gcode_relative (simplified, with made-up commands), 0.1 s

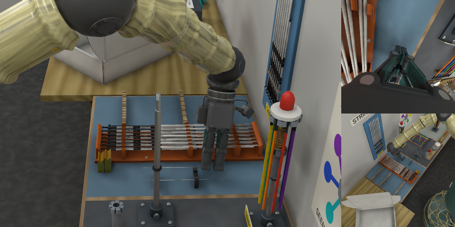R 757 -67 38, -12 -33 -94, -6 -94 34, 0. Camera 516 -1053 820, 12 83 -54, 99 -12 3

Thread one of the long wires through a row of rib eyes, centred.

G91 G1 X-2.8 Y2.3 Z13.0 A0.0 B0.0 C0.2 S0.0
